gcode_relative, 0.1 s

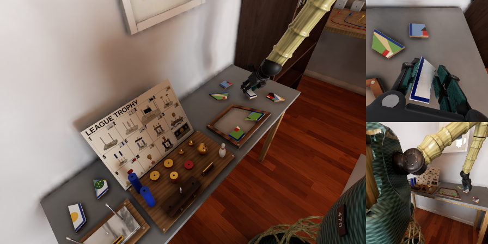R 514 -696 61, 37 -36 -86, -71 -70 -1, 43. Camera 421 223 755, 35 -58 -74, -90 -44 -8

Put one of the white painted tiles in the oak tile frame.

G91 G1 X4.5 Y19.4 Z5.7 A0.0 B-0.1 C-4.6 S33.8
